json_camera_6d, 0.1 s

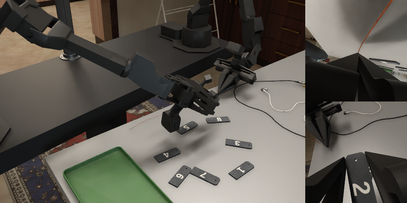R 169 -9 832, 69 13 71, 57 50 -65, 24. L 224 -34 989, -62 76 -21, 69 40 -60, 0. Camera 535, 0 -84 -54
{"right": {"position": [0.169, -0.009, 0.832], "rotation": [0.441, -0.855, -0.274, 0.572, 0.503, -0.648], "gripper": 0.024}, "left": {"position": [0.224, -0.034, 0.989], "rotation": [0.371, 0.519, 0.770, 0.691, 0.401, -0.602], "gripper": 0.000}}

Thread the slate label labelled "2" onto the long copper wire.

{"right": {"position": [0.185, -0.019, 0.839], "rotation": [0.397, -0.864, -0.310, 0.589, 0.499, -0.635], "gripper": 0.014}, "left": {"position": [0.224, -0.034, 0.989], "rotation": [0.369, 0.518, 0.772, 0.691, 0.402, -0.601], "gripper": 0.000}}
